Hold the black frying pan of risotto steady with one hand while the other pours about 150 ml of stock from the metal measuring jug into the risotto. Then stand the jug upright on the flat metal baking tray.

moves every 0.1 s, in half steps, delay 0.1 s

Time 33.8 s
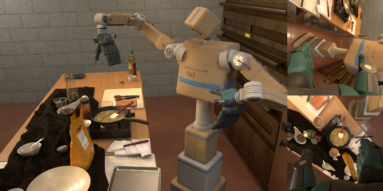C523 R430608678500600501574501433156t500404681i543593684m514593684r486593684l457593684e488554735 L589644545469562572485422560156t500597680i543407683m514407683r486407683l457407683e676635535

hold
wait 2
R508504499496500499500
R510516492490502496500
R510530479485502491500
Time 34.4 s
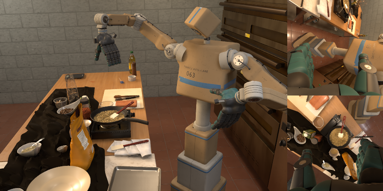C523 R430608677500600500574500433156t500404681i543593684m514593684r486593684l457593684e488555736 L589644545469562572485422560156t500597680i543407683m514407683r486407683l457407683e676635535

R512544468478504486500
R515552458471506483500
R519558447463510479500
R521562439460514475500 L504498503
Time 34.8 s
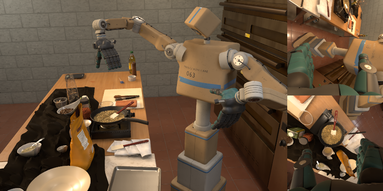C523 R431618669510598484571482432156t500404681i543593684m514593684r486593684l457593684e485561737 L589644545469562572485422560156t500597680i543407683m514407683r486407683l457407683e676635535

R523562435454518472500
R522558431451522467500
R520550430449528465500
R516544430448534461500
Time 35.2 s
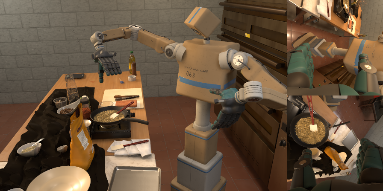C523 R434632653526584451554446435156t500404681i543593684m514593684r486593684l457593684e480577741 L589644545469562572485422561156t500597680i543407683m514407683r486407683l457407683e677635535

R507538438451538457500
R497534447451542455500
R487534457453546453500
R479536470458546452500
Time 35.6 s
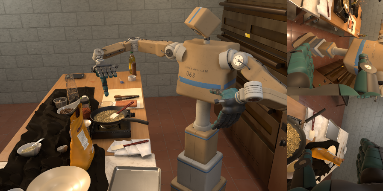C523 R435641638528550418514413452156t500404681i543593684m514593684r486593684l457593684e480599745 L589644545469562572485422561156t500597680i543407683m514407683r486407683l457407683e677635535

R472538483462546453500
R468542495466546451500
R466548506469544454500
R467552513475542457500
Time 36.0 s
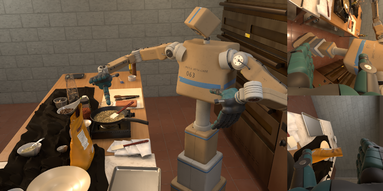C523 R428650633508516402468407483156t500404681i543593684m514593684r486593684l457593684e487622748 L589644545469562572485422561156t500597680i543407683m514407683r486407683l457407683e677635535

R473552518481538460500
R479548519484532465500
R485544518487526469500
R489536516490520476500
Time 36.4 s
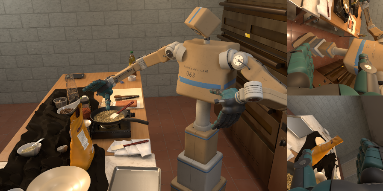C523 R420661636483500402440421510156t500404681i543593684m514593684r486593684l457593684e496637749 L589644545469562572485422561156t500597680i543407683m514407683r486407683l457407683e677635535

R496524513493514484500
R499512508497508491500
R502504502
R504496501500500500500
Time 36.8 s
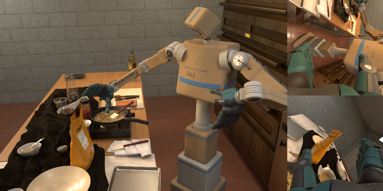C523 R417668639471498404431431522156t500404681i543593684m514593684r486593684l457593684e500643749 L589644545469562572485422560156t500597680i543407683m514407683r486407683l457407683e676635535

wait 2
R504496501
hold
R504494503500504498500t500505500i500495500m500495500r500495500l500495500 L497504506502500502500t500494500i500506500m500506500r500506500l500506500
R501494506501510496500 L483514513505502509500t500489500i500511500m500511500r500511500l500511500
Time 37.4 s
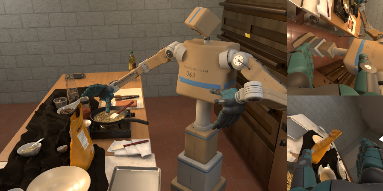C523 R418668639471498404431431522156t500404681i543593684m514593684r486593684l457593684e500643749 L589644545469562572485422560156t500597680i543407683m514407683r486407683l457407683e676635535

R501496506501516492500 L472522520510504514500t500488500i500512500m500512500r500512500l500512500
R501498504502518488500t500503500i500496500m500496500r500496500l500496500 L464528522512504514500t500490500i500511500m500511500r500511500l500511500
R502502498502520486500t500503500i500496500m500496500r500496500l500496500 L457532527514504515500t500490499i500511500m500511500r500511500l500511500
R503506494503520482500t500504500i500496500m500496500r500496500l500496500 L450534530516502515500t500490500i500511500m500511500r500511500l500511500
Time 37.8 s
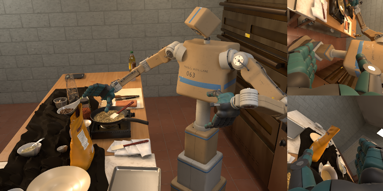C523 R417668640461501408430435529152t500409681i543587684m514587684r486587684l457587684e502640752 L583649549466554577494417555140t500585681i543419684m514419684r486419684l457419684e670646538

R504514489505520481500 L446536531518502515500t500490500i500511500m500511500r500511500l500511500
R503520482511520482500t500503501 L446538531520500516500t500490500i500511500m500511500r500511500l500511500
R495516481513520486500t500500499 L451534528518500513500t500490500i500511500m500511500r500511500l500511500
R490510486512516490500t500502500i500499500m500499500r500499500l500499500 L459528523515500509500t500490500i500511500m500511500r500511500l500511500
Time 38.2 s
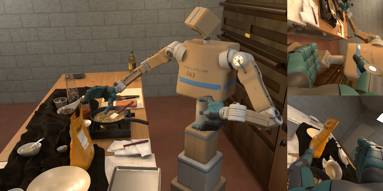C523 R416673637448512415426443537145t500413681i543583684m514583684r486583684l457583684e504642752 L570658556462538584505410543117t500575681i543432684m514432684r486432684l457432684e656662547

R493510491512512490500t500507502i500497501m500497501r500497501l500497501 L464524520513498506500t500490500i500511500m500511500r500511500l500511500
R487508494512512490500t500499500i500501500m500501500r500501500l500501500 L464524522513498506500t500490500i500511500m500511500r500511500l500511500
R476508496512518488500t500499499i500501500m500501500r500501500l500501500 L456530529515498507500t500490500i500511500m500511500r500511500l500511500
R466510496513520486500 L448536534517500505500t500490500i500511500m500511500r500511500l500511500
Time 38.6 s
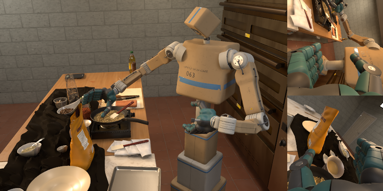C523 R411677634440524423426446541140t500416682i543582684m514582684r486582684l457582684e503646748 L561664562460525588510406532094t500565681i543445684m514445684r486445684l457445684e646671556

R465516494512518480500 L443536535520500503500t500490500i500512500m500512500r500512500l500512500
R468522495510514475500 L443536535518500503500t500490500i500505500m500505500r500505500l500505500
R477522494508512475500i500500499m500500499r500500499l500500499 L445536535516500501500t500489500i500506500m500506500r500506500l500506500
R481520495510510475500 L447534537516500499500t500489500
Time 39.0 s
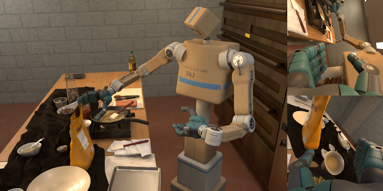C523 R403682633435539434425454546143t500414681i543583684m514583684r486583684l457583684e498649741 L547673570460510591514402517071t500555681i543457684m514457684r486457684l457457684e632678567

R483516495511508473500 L446532539514502498500t500499499i500502499m500502499r500502499l500502499
R482516497511506471500 L446534539513502496500t500493498i500505499m500505499r500505499l500505499
R482514497511504471500 L446534541509504493500t500496500i500501500m500501500r500501500l500501500
R482510499509504473500 L448534542507504493500t500495500
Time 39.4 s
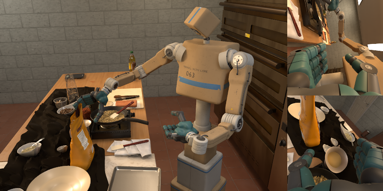C523 R398687632441556442420466549144t500414681i543583683m514583683r486583683l457583683e491649734 L535681578462498592513401504061t500548681i543461683m514461683r486461683l457461683e620680575

R484504501509502473500 L448534540505504493500t500496500i500501500m500501500r500501500l500501500
R485500505509502471500 L449534538502504490500i500499500m500499500r500499500l500499500
R486494508507502471500 L449532538500506490500
R486494510507502473500 L451532534495506491500t500499500i500499500m500499500r500499500l500499500
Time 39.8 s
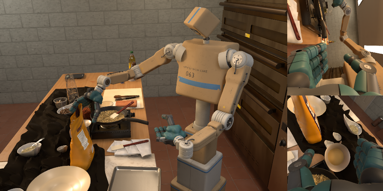C523 R393690633454572448415481549144t500414680i543583683m514583683r486583683l457583683e483647726 L522689588466495594507400497056t500543680i543462684m514462684r486462684l457462684e607677579

R484494511506502477500 L456528529493506493500
R486496512504502478500 L465522526491506492500
R488504512503502482500 L473514526493506495500
R492512509504500489500 L481508525494504497500
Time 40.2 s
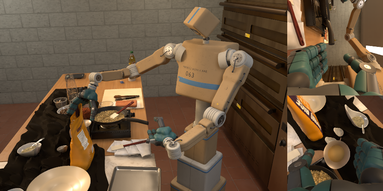C523 R389690635468581451413497550144t500414680i543583683m514583683r486583683l457583683e477643718 L512696595471499596501400499056t500543680i543461684m514461684r486461684l457461684e596672578

R498518502 L488504522496504497500
R500514498502500500500 L495500515
R504506499 L501498508498500500500
hold
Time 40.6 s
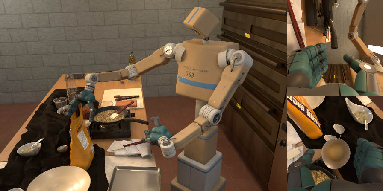C523 R387695636473584452413501549144t500414680i543583683m514583683r486583683l457583683e475643713 L508698599475502597499400502056t500542680i543461684m514461684r486461684l457461684e591669579

hold
hold
hold
hold
R504492501 L504494501
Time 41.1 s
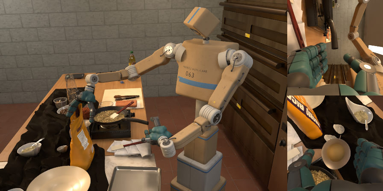C523 R388695636473584452413500550144t500414680i543583683m514583683r486583683l457583683e476644713 L508698599474502597499400502056t500542680i543461684m514461684r486461684l457461684e591669579

R506490503
hold
hold
hold
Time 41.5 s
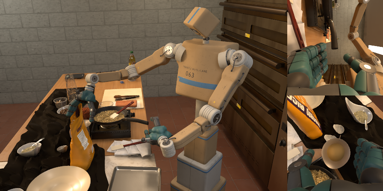C523 R388694636473584452413500550144t500414680i543583683m514583683r486583683l457583683e476643714 L508698599474502597499400502056t500542680i543461684m514461684r486461684l457461684e591669579

R503508496 L497496508t500498500i500502500m500502500r500502500l500502500
R499522494 L489496514t500495500i500505500m500505500r500505500l500505500
R497532491 L482496521502502500500t500498500i500501500m500501500r500501500l500501500
R497534491 L480498523t500491498i500503499m500503499r500503499l500503499
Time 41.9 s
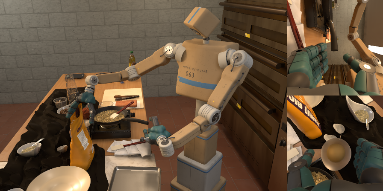C523 R387698635473584452413500550144t500414680i543583683m514583683r486583683l457583683e476645712 L506698601475502597499400502051t500541680i543463684m514463684r486463684l457463684e590668579

R500536490 L480498523502500500500t500499500i500501500m500501500r500501500l500501500
R499536492 L482498523t500493499i500503500m500503500r500503500l500503500
R499532494 L484496522t500500501i500501500m500501500r500501500l500501500
R501526492 L487496518500500502500t500496500i500501500m500501500r500501500l500501500
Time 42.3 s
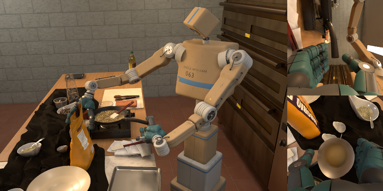C523 R386707633473584452413501549144t500414680i543583683m514583683r486583683l457583683e477648706 L500699606475500597500400500045t500536680i543465683m514465683r486465683l457465683e584664579

R501518494 L491494515t500501500
R503514496 L496494511500500500500t500501500
L503494509
R504496501
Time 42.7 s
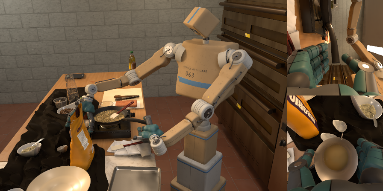C523 R385712632473584452413501550144t500414680i543583683m514583683r486583683l457583683e477650703 L497699609476499597500400499044t500536680i543466683m514466683r486466683l457466683e579660578

L508492503
hold
hold
hold
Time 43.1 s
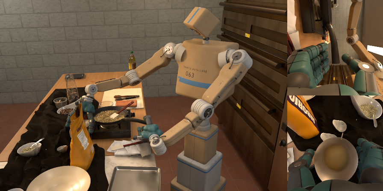C523 R385712632473584452413500550144t500414680i543583683m514583683r486583683l457583683e477650702 L497699609476500597500400500045t500536680i543466683m514466683r486466683l457466683e579660578

hold
hold
R506494501
hold
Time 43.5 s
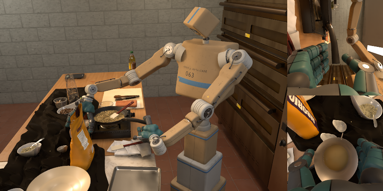C523 R385712632473584452413500550144t500414680i543583683m514583683r486583683l457583683e477650702 L497699609476500597500400500045t500537680i543466683m514466683r486466683l457466683e579660578

hold
hold
hold
hold
